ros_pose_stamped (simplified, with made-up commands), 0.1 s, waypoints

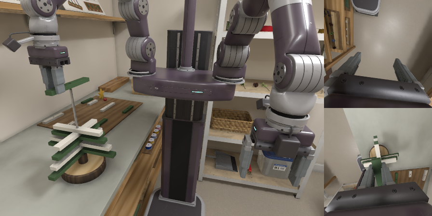R 405 -347 355, 0 -1 -100, -4 -100 1, 23. L 499 246 239, 0 0 -100, 0 100 0, 94. Base. Camera 867 81 531, -90 -19 -39, -22 98 2
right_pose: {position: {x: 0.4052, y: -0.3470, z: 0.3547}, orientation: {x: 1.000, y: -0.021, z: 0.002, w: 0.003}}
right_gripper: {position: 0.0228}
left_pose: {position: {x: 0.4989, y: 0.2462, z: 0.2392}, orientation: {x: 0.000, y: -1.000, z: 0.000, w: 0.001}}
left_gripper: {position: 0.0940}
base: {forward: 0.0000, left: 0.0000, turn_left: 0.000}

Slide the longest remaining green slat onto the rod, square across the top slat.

right_pose: {position: {x: 0.4055, y: -0.3474, z: 0.3503}, orientation: {x: 1.000, y: -0.022, z: 0.002, w: 0.004}}
right_gripper: {position: 0.0001}
left_pose: {position: {x: 0.4989, y: 0.2454, z: 0.2394}, orientation: {x: 0.000, y: -1.000, z: 0.000, w: 0.001}}
base: {forward: 0.0010, left: -0.0004, turn_left: 0.000}
